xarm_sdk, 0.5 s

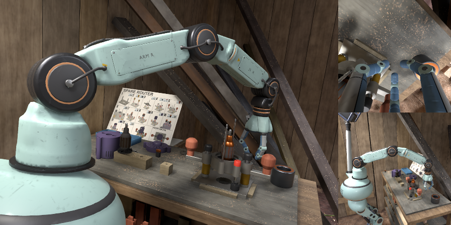R 447 -502 119, 2 0 -100, -20 -98 -1, 29, tips 0 -22 147, 19 12 147, -20 11 147. Base. Camera -538 -300 422, 97 13 -18, 15 -98 9
arm.set_servo_cartesian([446.6, -501.7, 118.6, -179.7, -1.3, -11.8])
arm.set_gripper_position(175)
arm.move_thumb(0.0, -22.5, 146.9)
arm.move_index(19.2, 11.5, 146.8)
arm.move_middle(-19.8, 11.5, 147.0)
base.move(0.0, 0.0, 0.0)

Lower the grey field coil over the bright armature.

arm.set_servo_cartesian([445.9, -502.9, 118.3, -179.5, -1.2, -11.8])
arm.set_gripper_position(177)
arm.move_thumb(0.0, -22.4, 146.9)
arm.move_index(19.1, 11.6, 146.8)
arm.move_middle(-19.7, 11.5, 147.0)
base.move(-21.0, -66.0, 0.0)
